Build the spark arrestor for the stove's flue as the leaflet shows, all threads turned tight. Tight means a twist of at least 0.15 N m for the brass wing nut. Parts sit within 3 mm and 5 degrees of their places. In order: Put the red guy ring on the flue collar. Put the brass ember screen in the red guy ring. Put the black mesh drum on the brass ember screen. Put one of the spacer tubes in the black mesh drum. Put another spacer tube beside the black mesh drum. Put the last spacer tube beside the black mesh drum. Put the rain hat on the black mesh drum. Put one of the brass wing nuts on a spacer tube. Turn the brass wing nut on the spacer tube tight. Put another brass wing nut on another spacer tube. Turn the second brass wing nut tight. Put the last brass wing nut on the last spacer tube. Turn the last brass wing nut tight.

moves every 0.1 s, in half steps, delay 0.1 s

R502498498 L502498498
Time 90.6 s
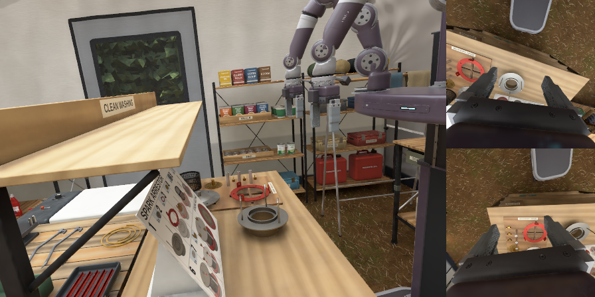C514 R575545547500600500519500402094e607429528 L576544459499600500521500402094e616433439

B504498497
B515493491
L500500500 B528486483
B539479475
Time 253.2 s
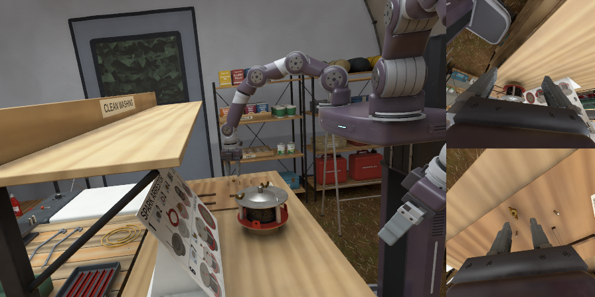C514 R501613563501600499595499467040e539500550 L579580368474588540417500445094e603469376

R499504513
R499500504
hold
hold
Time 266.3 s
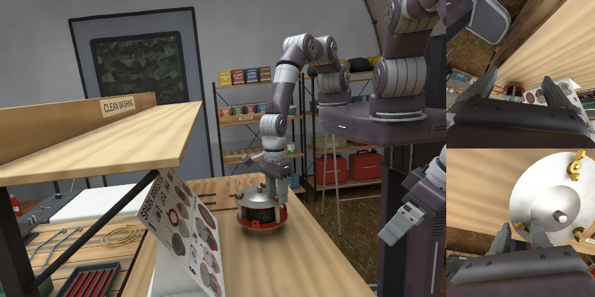C514 R533593441500600500445500584042e563482473 L580580368474588540417500445094e602468376

hold
R501498502500500500500
hold
hold
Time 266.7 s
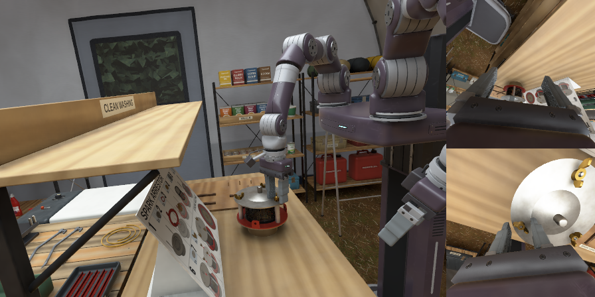C514 R533593441500600500444500583042e563481474 L580580368474588540417500445094e602468376

R502498501500500500460
R502498501500500500460
R502498501500500500475
hold
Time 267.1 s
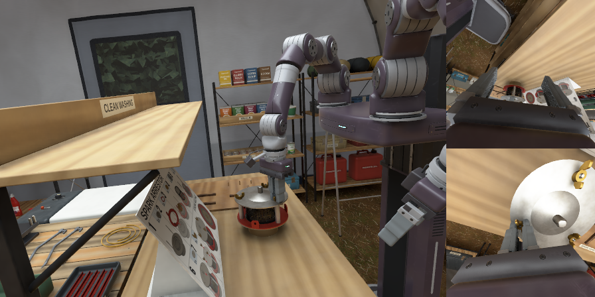C514 R533593441500600500444500583013e563482474 L580580368474588540417500445094e602468376

R501498502500508500500
R501498502498550501500
R501498504498596501500
R501498504500616500500
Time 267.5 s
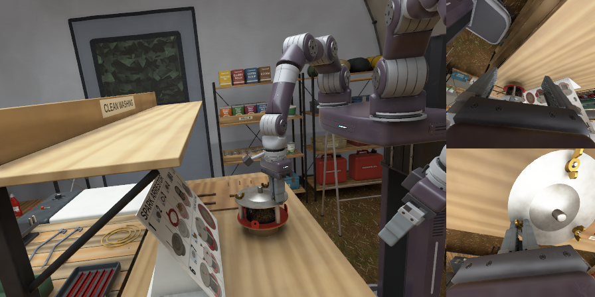C514 R533593441500600499477501597013e563481474 L580580368474588540417500445094e603468376

R501498504500620500500
R501498504500618500500
R501500504500620500500
R501500504500620500500
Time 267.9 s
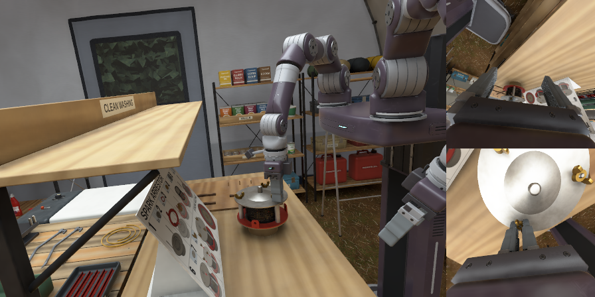C514 R533593441500600500553501585013e563481474 L580580368474588540417500445094e603468376

R501498504500618500500
R501498504500620500500
R501498504500620500500
R501498504500620500500
